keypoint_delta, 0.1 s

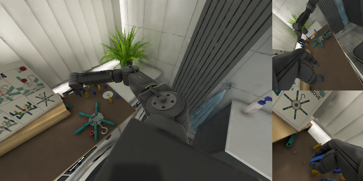R -402 491 423, 0 100 1, -78 -1 63, 6, tips 13 28 104, 20 47 105, 6 46 105, -8 33 49, -18 33 44. L -517 380 -58, 0 100 1, -46 1 -89, 14, tips 12 -21 104, 12 -58 105, 6 -36 62, -8 -34 55, -18 -33 50. Base. Head -63 47. Camera 584, 0 73 69, 100 0 0

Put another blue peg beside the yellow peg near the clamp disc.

R555471495499499507503499489t501513496i498494497m499494497r500501498l500501499 L500500500503500504498500496t500500500i500500500m500500500r500500499l500500500 B500500500
